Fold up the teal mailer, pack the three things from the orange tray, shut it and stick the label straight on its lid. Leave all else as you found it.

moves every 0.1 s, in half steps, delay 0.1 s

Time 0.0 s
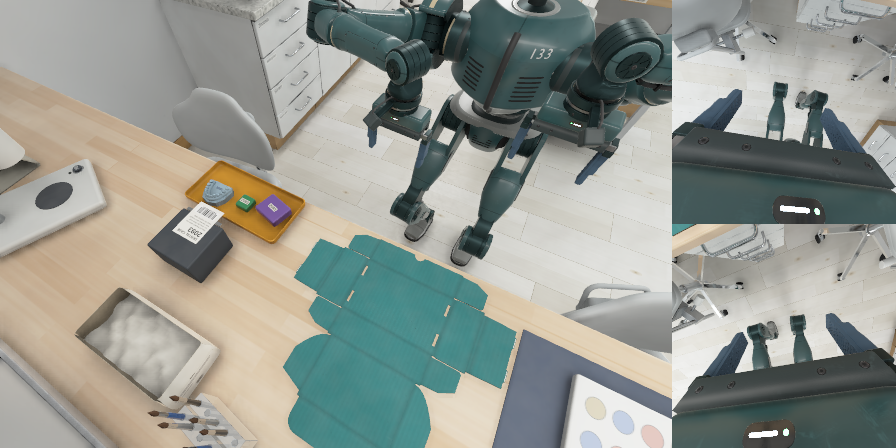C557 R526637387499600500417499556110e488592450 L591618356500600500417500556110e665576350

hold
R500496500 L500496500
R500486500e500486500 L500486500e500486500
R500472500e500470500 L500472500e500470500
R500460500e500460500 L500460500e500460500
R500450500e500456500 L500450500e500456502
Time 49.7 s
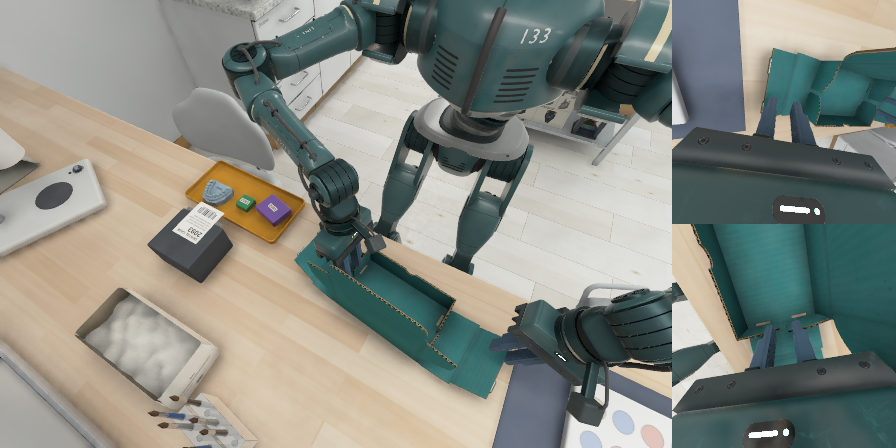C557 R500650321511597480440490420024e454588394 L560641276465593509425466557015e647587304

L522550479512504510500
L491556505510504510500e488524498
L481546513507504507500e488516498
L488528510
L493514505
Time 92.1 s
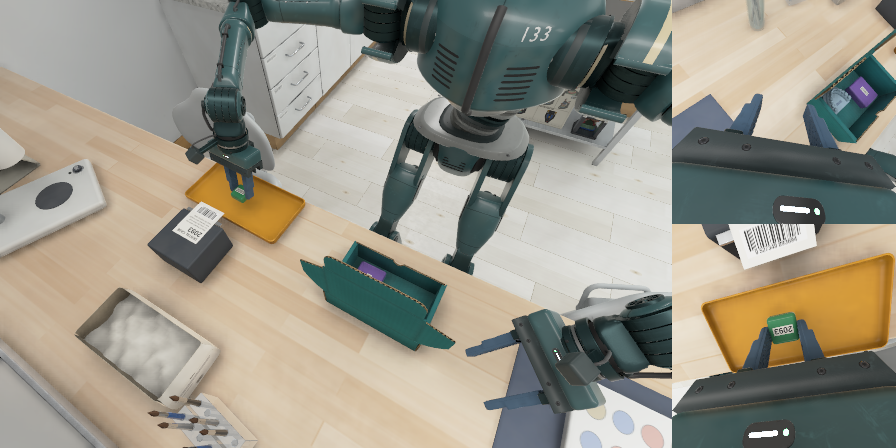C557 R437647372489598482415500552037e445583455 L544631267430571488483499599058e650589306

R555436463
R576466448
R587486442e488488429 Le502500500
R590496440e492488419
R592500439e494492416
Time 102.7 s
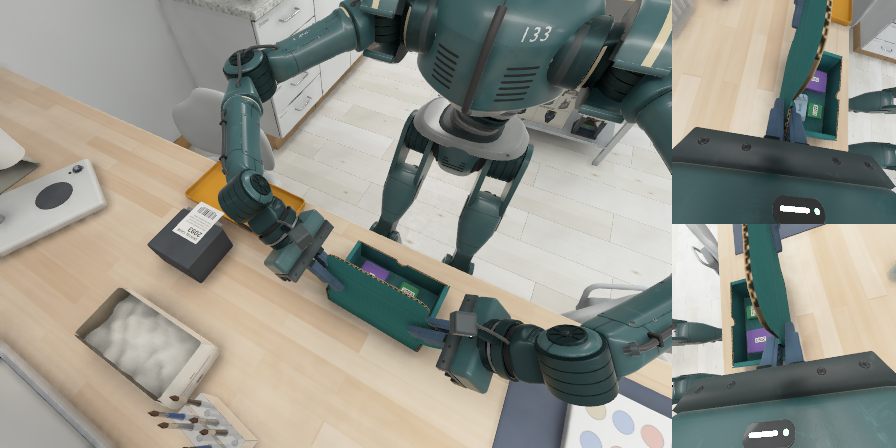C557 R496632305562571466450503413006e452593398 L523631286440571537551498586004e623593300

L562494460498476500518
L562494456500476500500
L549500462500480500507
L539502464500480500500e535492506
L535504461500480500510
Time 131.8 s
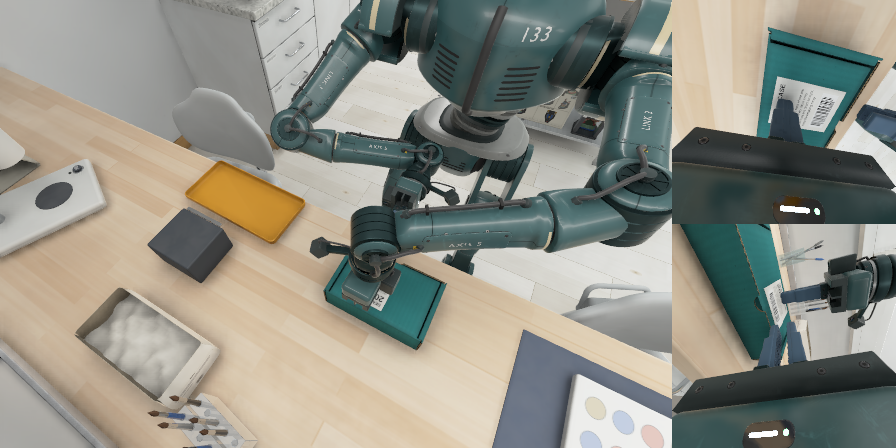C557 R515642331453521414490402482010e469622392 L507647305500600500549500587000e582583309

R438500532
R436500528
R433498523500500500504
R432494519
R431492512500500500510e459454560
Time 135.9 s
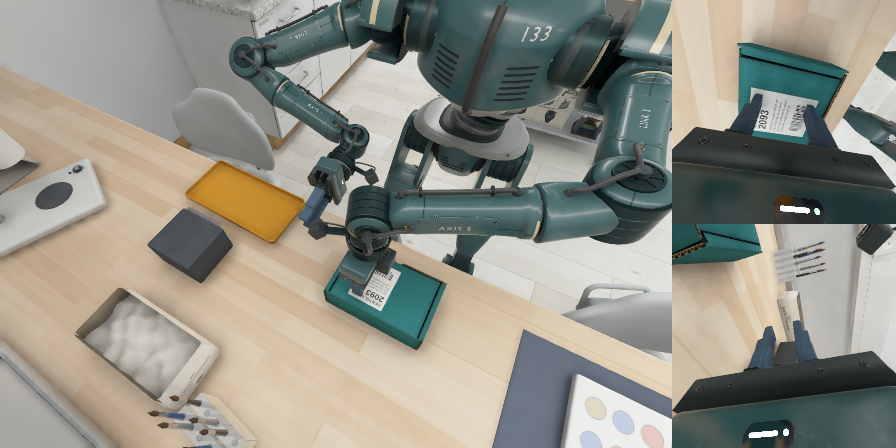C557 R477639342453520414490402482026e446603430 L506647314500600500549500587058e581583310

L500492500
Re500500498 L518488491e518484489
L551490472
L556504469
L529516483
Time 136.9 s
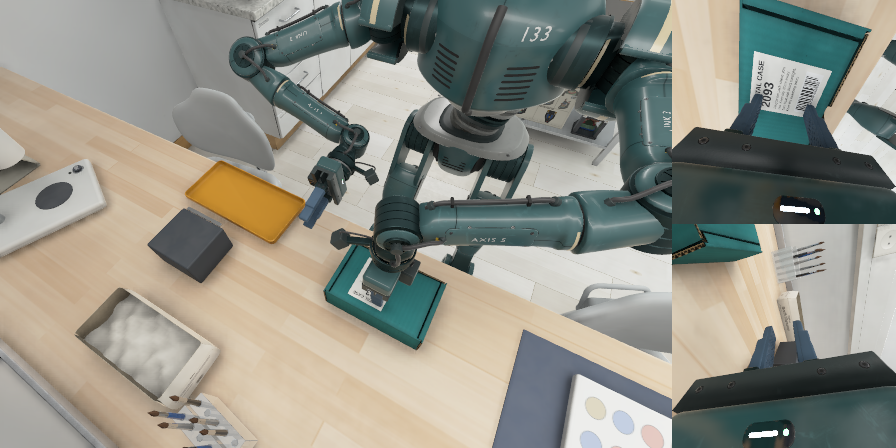C557 R477639342453520414490402482026e446603430 L515647309499600500549500587058e590582305

L511440496503500505500
L523426494503500507500
L538430494503500507500e551462487
L543438495503500505500
L543448495503500505500
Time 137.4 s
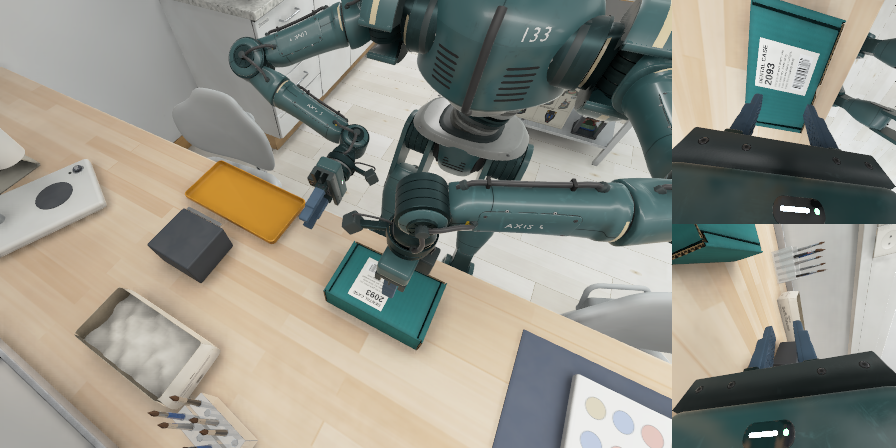C557 R477639342453520414490402482026e446603430 L520632308495600502549501587058e598575303

L535460496503500505500
L525474498
L513486498502500500500
L504496499
hold
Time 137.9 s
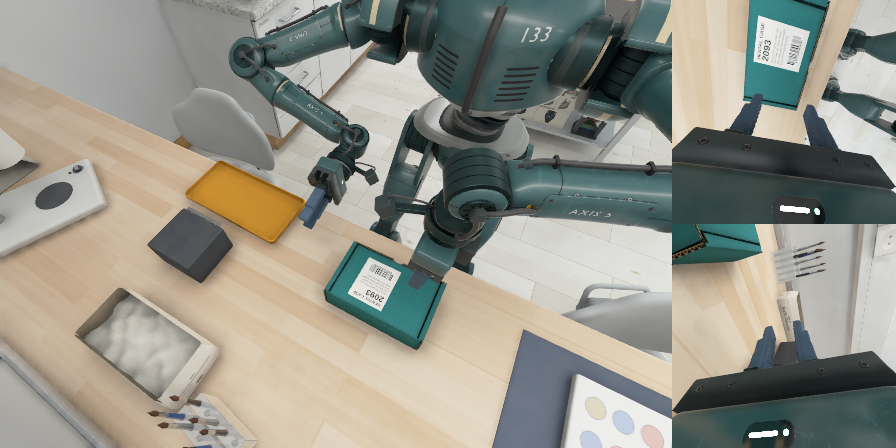C557 R477639342453520414490402482026e446603430 L528622307492600504549500587058e608571301

hold
hold
hold
hold
hold
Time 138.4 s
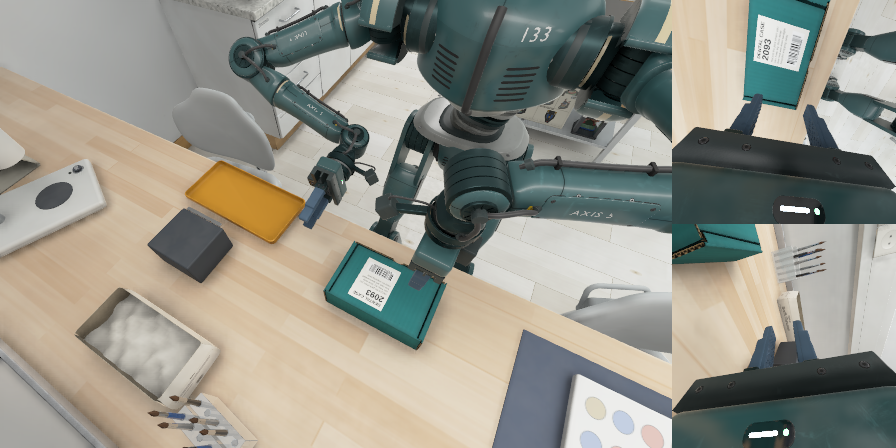C557 R477639342453520414490402482026e446603430 L528622307492600504549500587058e608571301

hold
hold
hold
hold
hold
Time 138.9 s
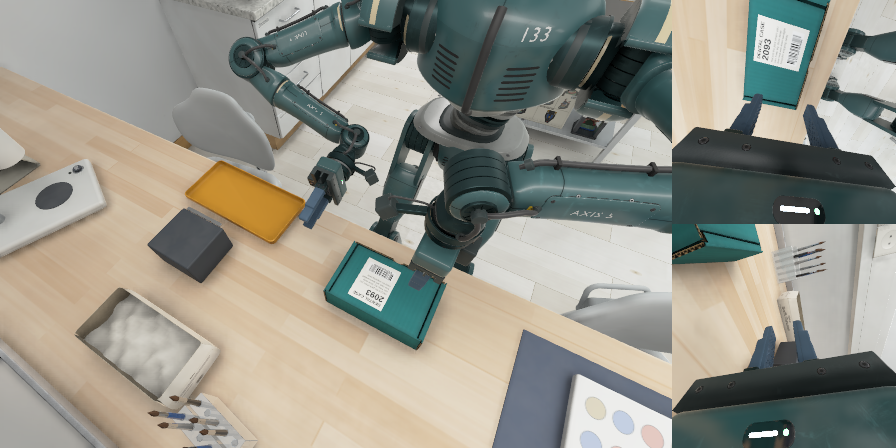C557 R477639342453520414490402482026e446603430 L528622307492600504549500587058e608571301

done
